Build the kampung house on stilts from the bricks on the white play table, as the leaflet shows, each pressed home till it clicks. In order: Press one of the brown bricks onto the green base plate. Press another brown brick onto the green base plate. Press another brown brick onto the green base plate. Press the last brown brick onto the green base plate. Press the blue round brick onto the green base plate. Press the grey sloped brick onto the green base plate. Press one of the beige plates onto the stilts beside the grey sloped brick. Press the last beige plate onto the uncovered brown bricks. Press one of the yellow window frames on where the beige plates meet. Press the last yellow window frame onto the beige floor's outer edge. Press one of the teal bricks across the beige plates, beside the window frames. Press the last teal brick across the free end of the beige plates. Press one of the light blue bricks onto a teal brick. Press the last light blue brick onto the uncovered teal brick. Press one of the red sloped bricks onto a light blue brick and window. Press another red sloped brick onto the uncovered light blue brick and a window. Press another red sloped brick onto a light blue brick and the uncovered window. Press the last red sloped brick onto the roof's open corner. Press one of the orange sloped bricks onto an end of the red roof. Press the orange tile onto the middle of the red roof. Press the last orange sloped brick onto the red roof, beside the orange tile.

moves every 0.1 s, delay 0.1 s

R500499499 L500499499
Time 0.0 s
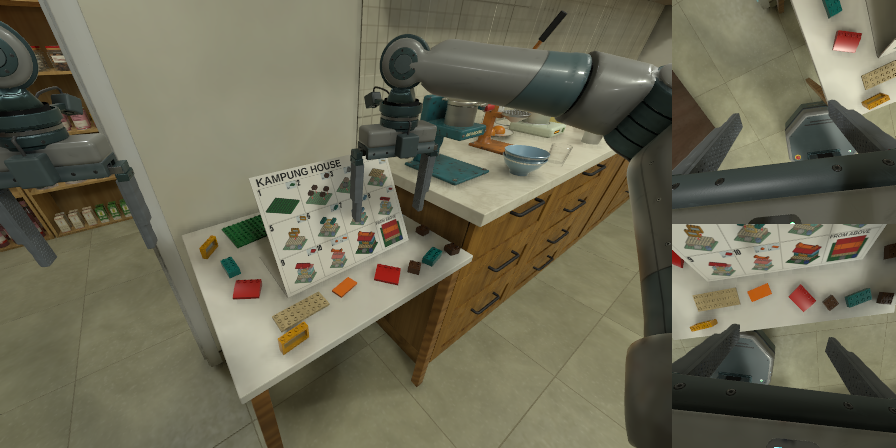C534 R528576366500600500595500531128e605520332 L409572329500600500595500532128e361518260 E482533

R498498501500497500500
R494496505499492500500
R488493510497481499500
R483490515495470499500
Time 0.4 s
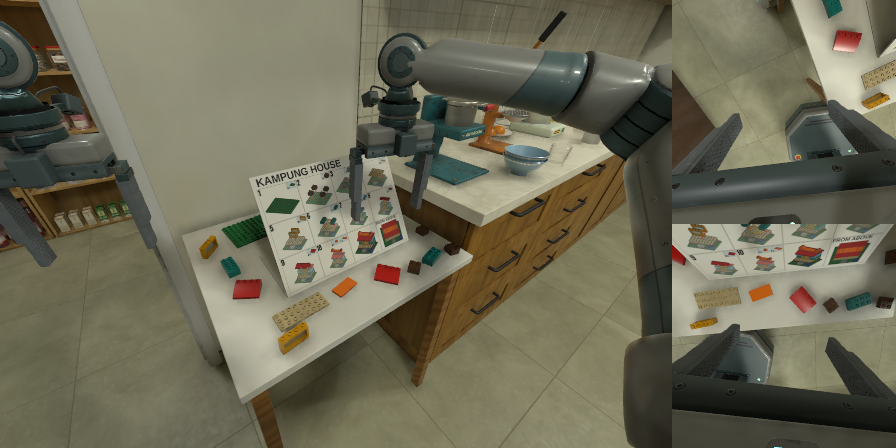C534 R527575367500600499593500537128e604520332 L409572329500600500595500532128e360518260 E482533

R480488518494462498500
R480487519493457497500e455498517
R481488518494455496500e452489513
R483488517494454495500e451480506
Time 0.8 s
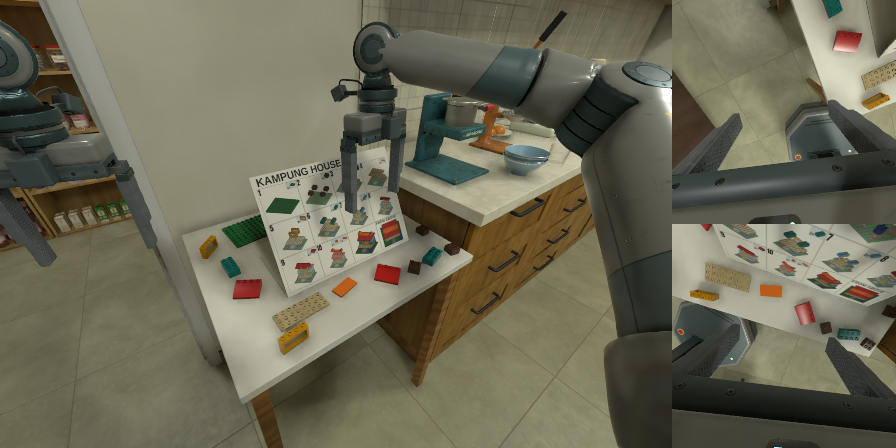C534 R521571373505600492567503574128e593520337 L409572329500600500595500532128e361517260 E482533

R485489517495454494500e451475501
R486489517496454493500e451473498
R486489518498454493500e453475496
R487489518499454493500e458483498
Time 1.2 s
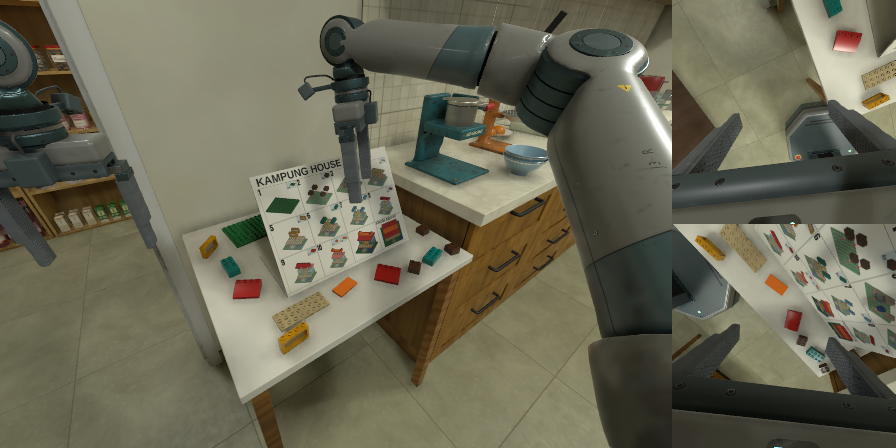C534 R515568380517598491518506598128e576512339 L409572329500600500595500532128e361517260 E482533

R487489519500454492500e462488497
R487490519500454492500e466488496
R486490520501454492500e471489495
R485489520502454492500e479492496
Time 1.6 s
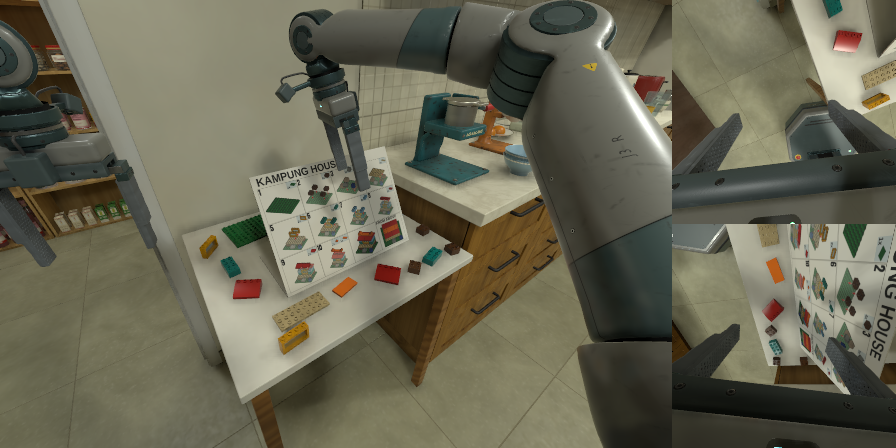C534 R510564387528596502464508593128e563506337 L409572329500600500595500532128e361517260 E482533

R485489521504454493500e487496498
R484489521505454493500e493498500
R482489522505454494500e499499499
R480488523506454494500e503499500
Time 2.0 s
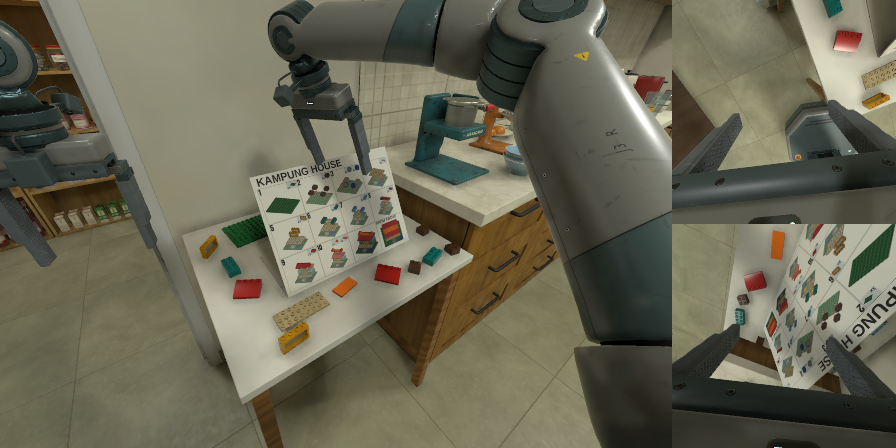C534 R505561394530593523421511560128e558504336 L409572329500600500595500532128e361517260 E482533

R479488524507455495500
R477487524507455496500
R477487524507458498500
R477487522507462499500
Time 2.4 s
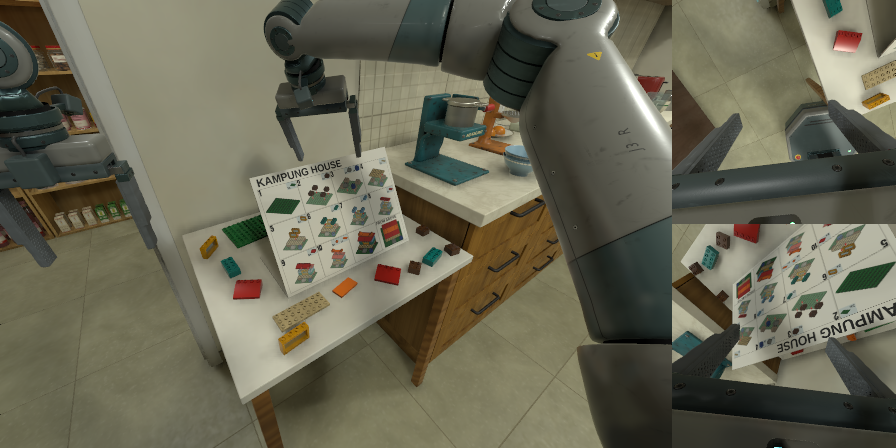C534 R496556404514588545401514505128e562504336 L409572329500600500595500532128e361518260 E482533

R480489518506471500500
R485492513504480500500
R490494508502488500500
hold
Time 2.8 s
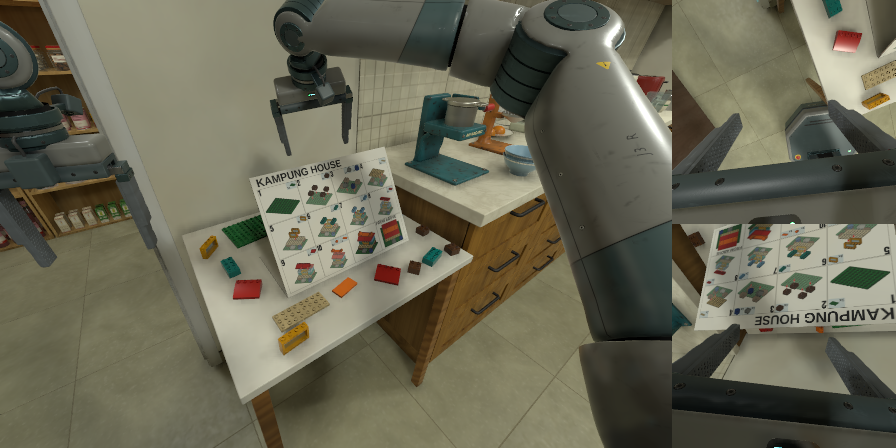C534 R490554409501586551404515478128e565506337 L409572329500600500595500532128e361518260 E482533

hold
hold
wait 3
R502499498
hold
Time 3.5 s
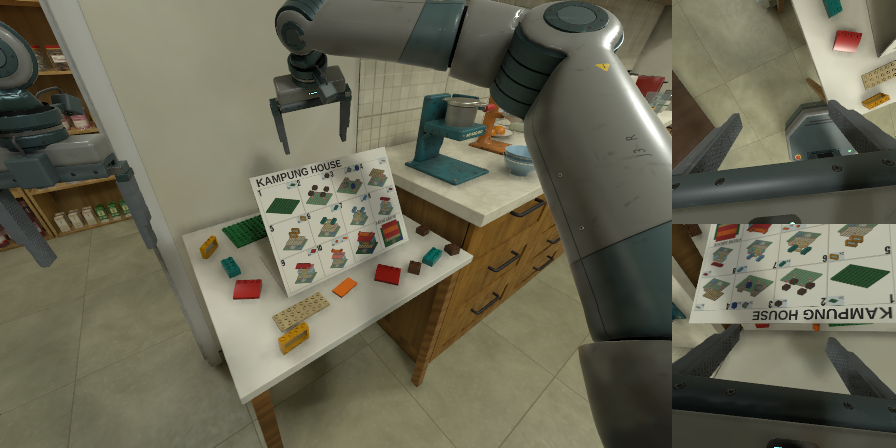C534 R489553410500586551404515475128e565506337 L409572329500600500595500532128e361518260 E482533

hold
hold
R502499497500501500500 L502499498
R508499492499505500500 L507497495
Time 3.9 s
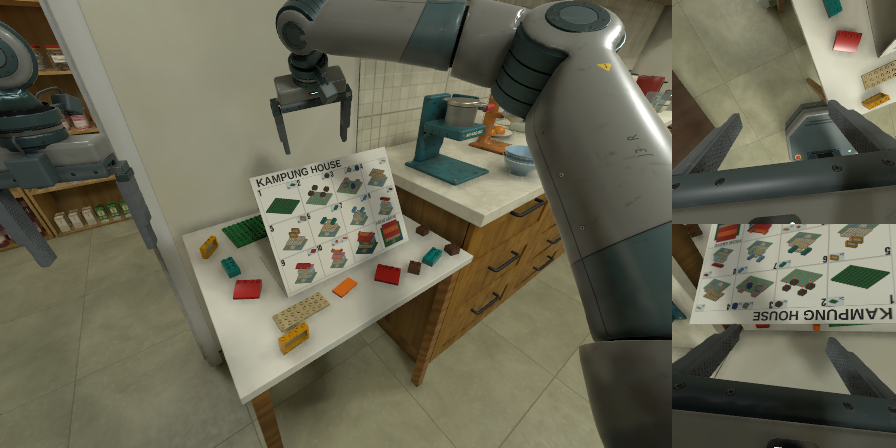C534 R489553410500586551404515475128e565506337 L409572329500600500595500532128e361518260 E482533

R516500485498512500500 L515495491
R528501475496523501500 L529490482
R538502466495533501500 L541487475
R543502461493541502500e502490493 L550484469
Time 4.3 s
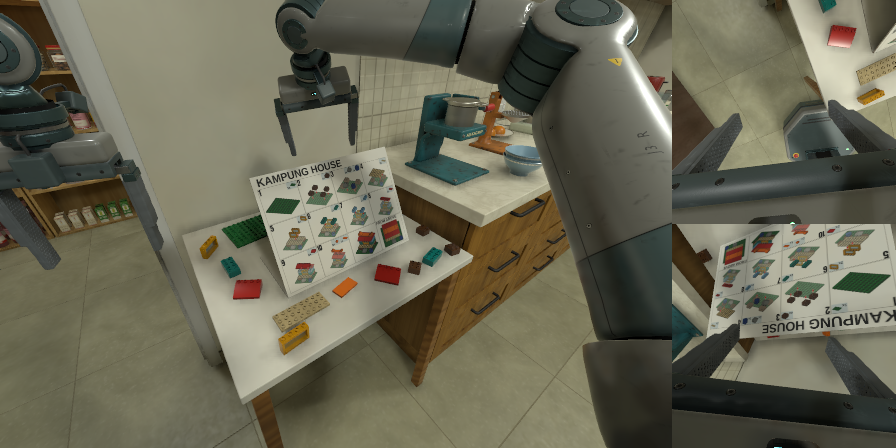C534 R496554404508587548401514492128e567505336 L415570325500600500595500532128e362516260 E482533

R543502460493545503500e501490493 L554483467
R539502462493546504500e501492495 L550484469
R536503463493546505500e503494496 L542487474
R533502464494546506500e505488491 L530491481
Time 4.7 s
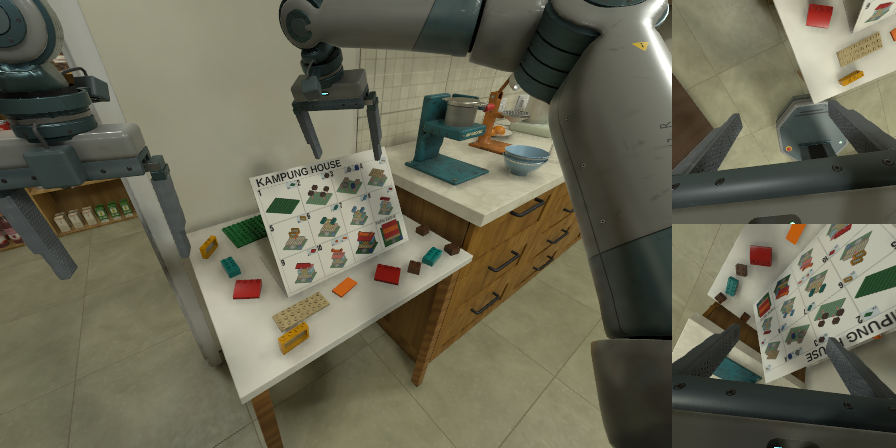C534 R510555391526591532410511542128e569501334 L433565315499600500595501532128e367509262 E482533

R532502465494546506500e509488490 L519494487
R530501466496546507500e515491491 L510496493
R528501467497546507500e521497494
R527502468498546508500e527499493
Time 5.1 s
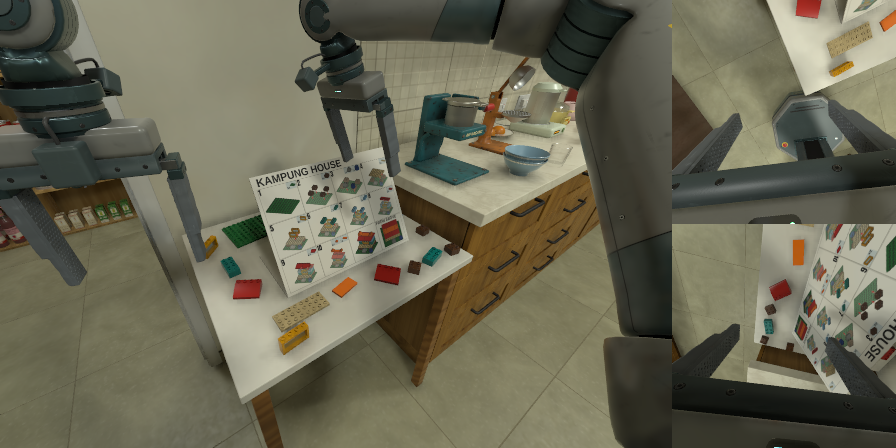C534 R521556379530595510445508583128e573497330 L439563311500600500595500532128e370505263 E482533

R527502469499546508500e532500491
R526501469500546508500e537499488
R526501469501546508500e541500485
R526501470502546507500e545504485
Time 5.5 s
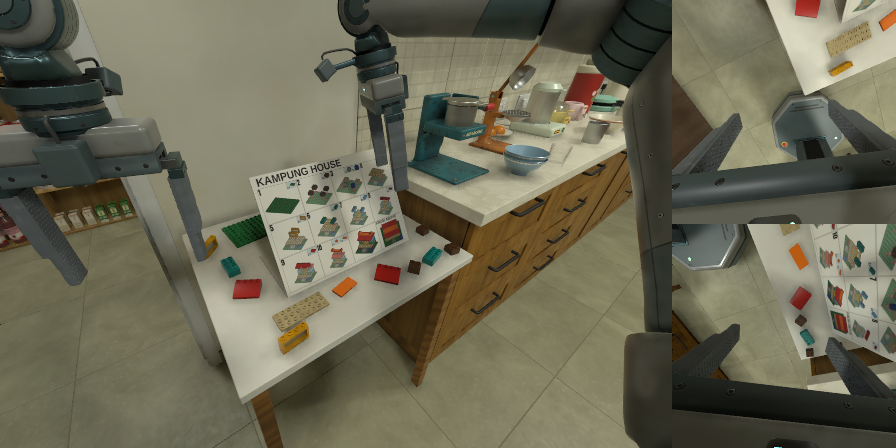C534 R531557367520598494504505600128e589496325 L440563311500600500595500532128e370505263 E482533

R527501470504546507500
R528501470505546506500
R529501469505546506500
R531502468506546505500
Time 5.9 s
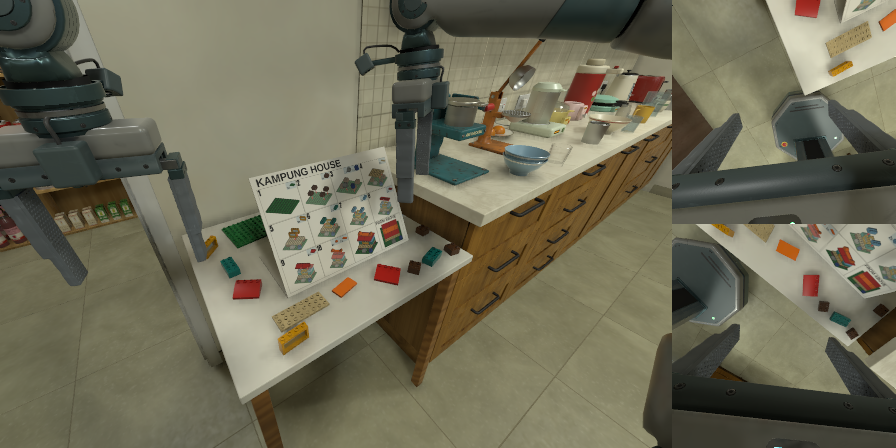C534 R539557359509599492550502586128e602497319 L439563311500600500595500532128e370505263 E482533

R533501467506545504500e553519473
R533501467506540503500e549523475
R531501470505534502500e542526480
R525501476503525501500e530521485
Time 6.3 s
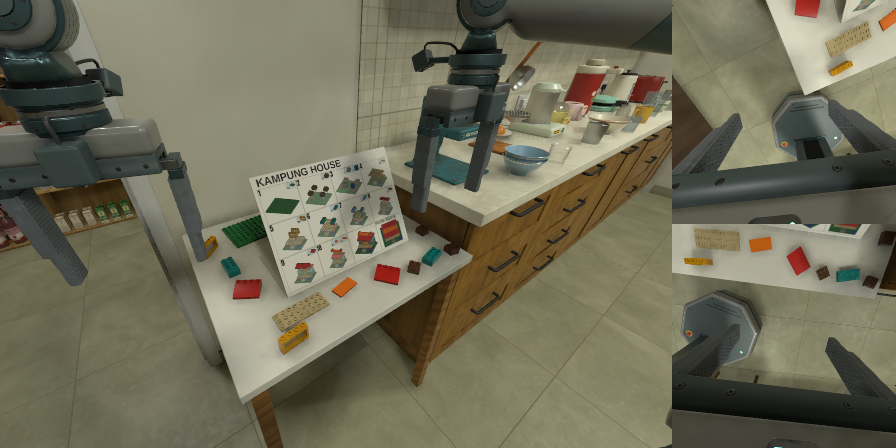C533 R552558346500600498589501546128e625505307 L439563311500600500595500532128e370505263 E482533

R517500483502517500500e520517492
R509500490
hold
R500499498500501500500
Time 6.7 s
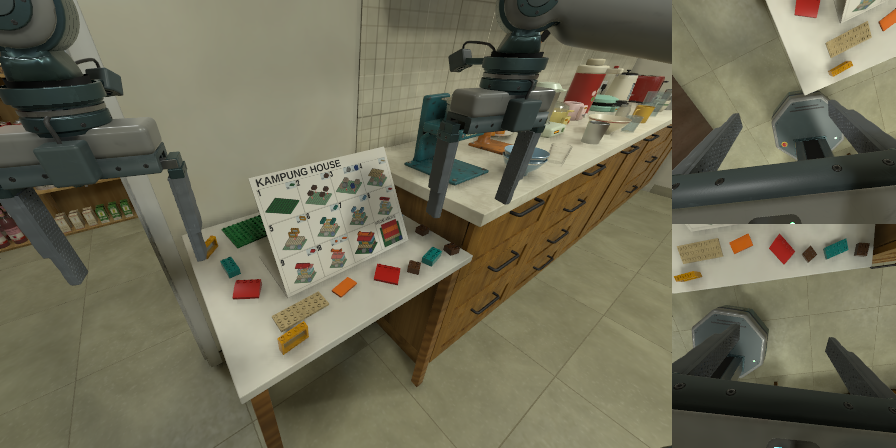C533 R557559342500600500595500532128e630509304 L439563311500600500595500532128e370505263 E482533

hold
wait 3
L499499498
R499498498 L499498497
hold
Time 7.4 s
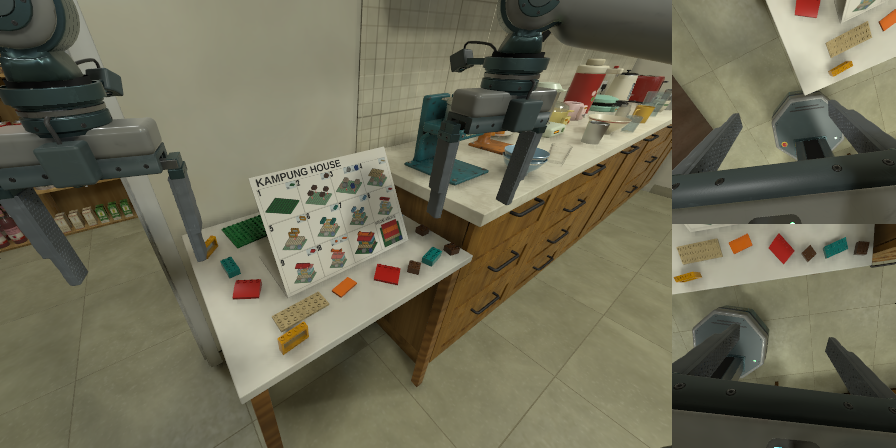C534 R557559342500600500595500531128e630509304 L439563311500600500595500532128e370505263 E482533

hold
R499499499
hold
hold
L500500499
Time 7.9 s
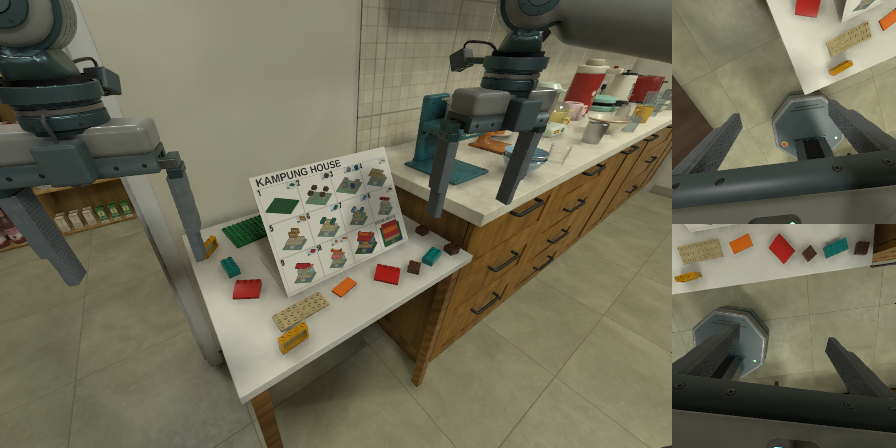C534 R556559342500600500595500531128e630509304 L439562310500600500595500532128e370505263 E482533

hold
Le500497500
hold
Re499495503 Le499495501
Re500494503 Le498497502
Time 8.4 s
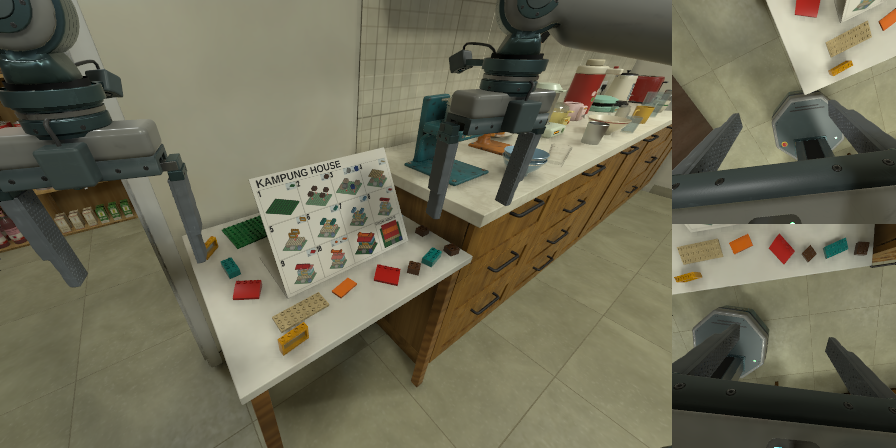C534 R556559342500600500595500531128e630509304 L439563310500600500595500531128e370505263 E482533

Re500493503 L499500499e497495503
Re500493503 Le497495503
R500500498e501493503 Le497494503
Re501492503 Le497493503
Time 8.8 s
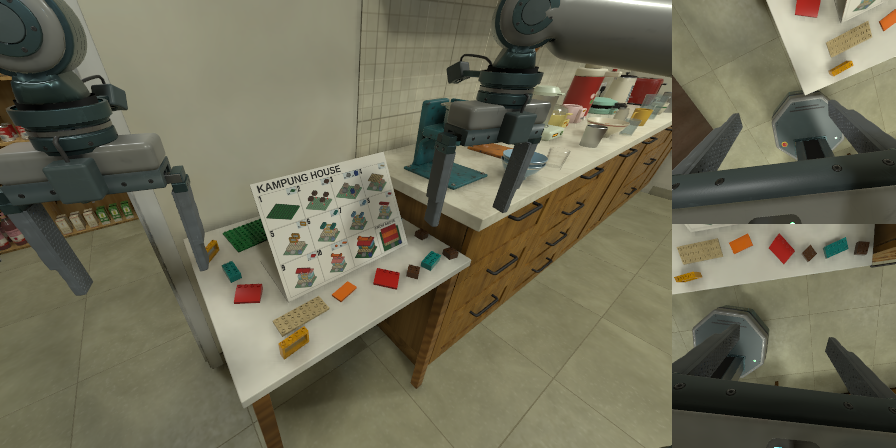C534 R556563342500600500595500531128e631511305 L439567311500600500595500532128e369507263 E482533

Re501491504 Le497492504
Re501489504 Le497492504
Re501488504 Le497491505
Re501488505 Le497490505
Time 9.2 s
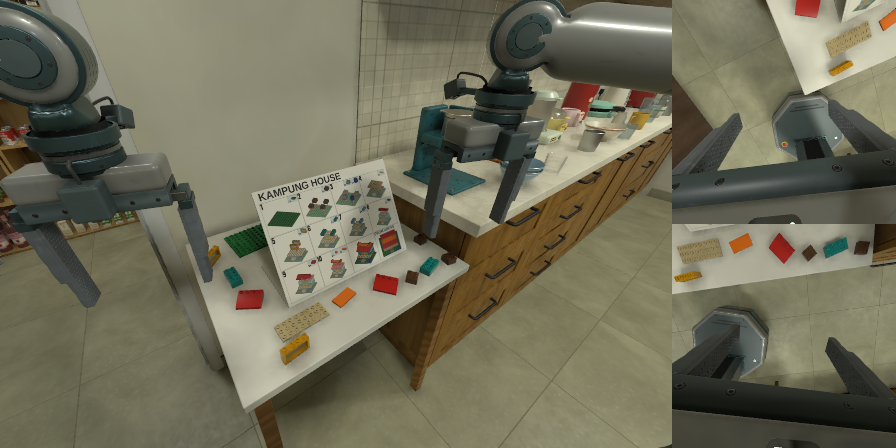C534 R556570342500600500595500531128e632514305 L439574310500600500595500532128e368510265 E482533

R499500499e501487505 Le497490505
Re501487505 Le497490505
Re501486505 L500500498e497489505
Re501485505 Le497488506
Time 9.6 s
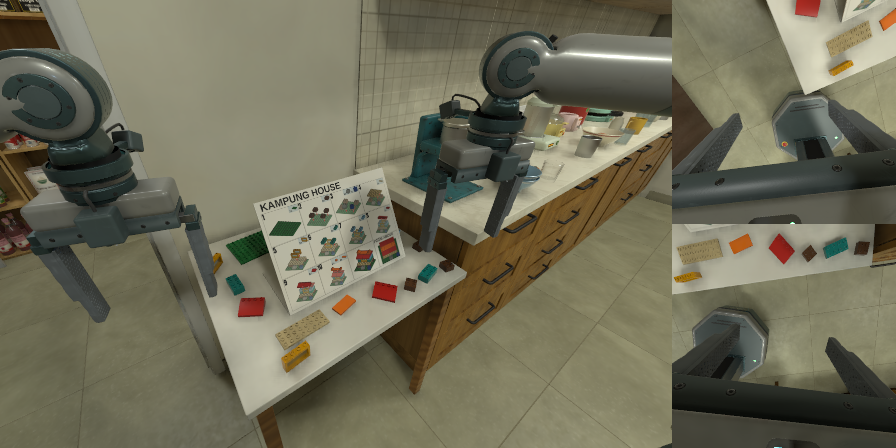C534 R556577342500600500595500531128e633517306 L439581310500600500595500532128e367513266 E482533

Re501484505 Le497488506
Re501484505 Le497488507
Re500484506 Le497488507
Re500483506 Le497488507
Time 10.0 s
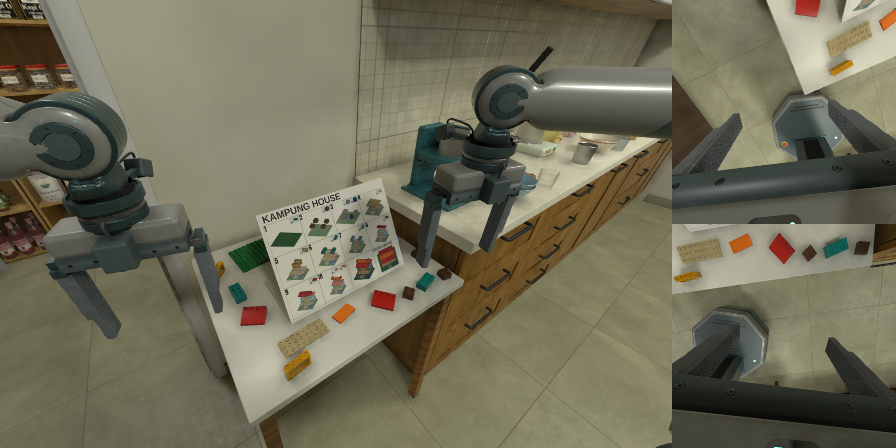C534 R556585342500600500595500531128e634521307 L439589310500600500595500532128e366517267 E482533

Re500483506 Le498488507
Re500483506 Le498488507
Re499482506 Le498488507
Re499482506 Le498488507
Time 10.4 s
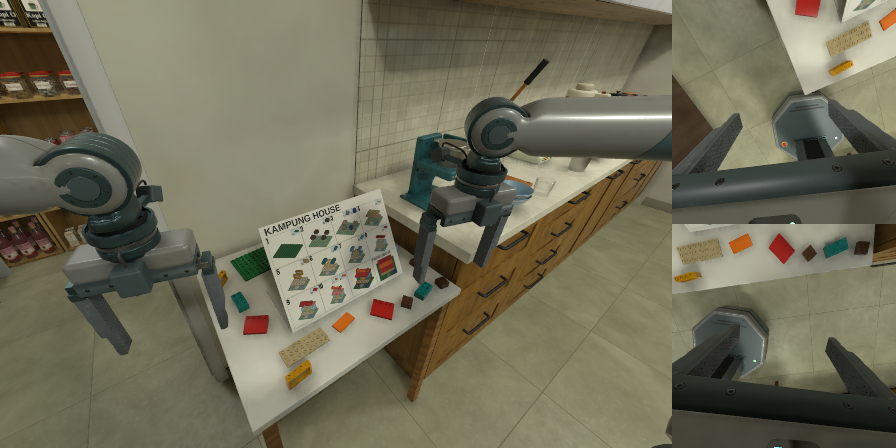C534 R556595342500600500595500531128e635525309 L439599310500600500595500532128e365522270 E482533

Re499482506 Le499488507
Re498482507 Le499489507
Re498482507 Le499489507
Re498482507 Le499489507
